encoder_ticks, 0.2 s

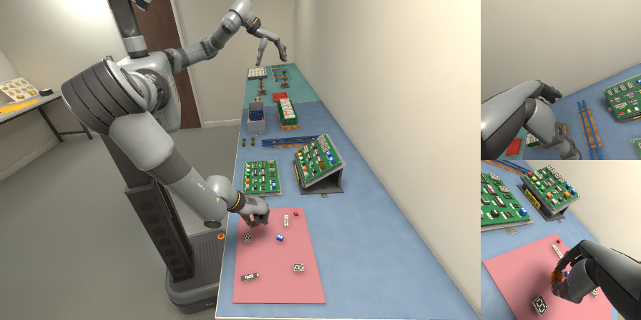R joints -41 111 -27 118 -60 -20 155, 311 -394 923, 0 0 -100, 100 6 0, 8, tips 16 29 123, 25 63 125, 6 44 69, -13 40 60. L joints 74 60 -45 123 65 -98 71, 553 96 1322, 0 0 -100, -100 0 0, 96, tips 17 13 122, 29 -106 123, 6 -107 125, -18 -107 121. Torso joints 804. Base. Camera 221 -877 1509, 11 82 -56, 97 -22 -12
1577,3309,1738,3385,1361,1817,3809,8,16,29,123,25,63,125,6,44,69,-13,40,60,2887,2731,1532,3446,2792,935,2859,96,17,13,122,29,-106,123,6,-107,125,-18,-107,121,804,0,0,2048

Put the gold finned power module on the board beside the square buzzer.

1676,3217,1716,3399,1411,1927,3585,0,18,39,121,24,54,122,6,44,66,-13,40,58,2888,2730,1532,3446,2792,934,2859,96,17,13,122,29,-106,123,6,-107,125,-18,-107,121,804,0,0,2048
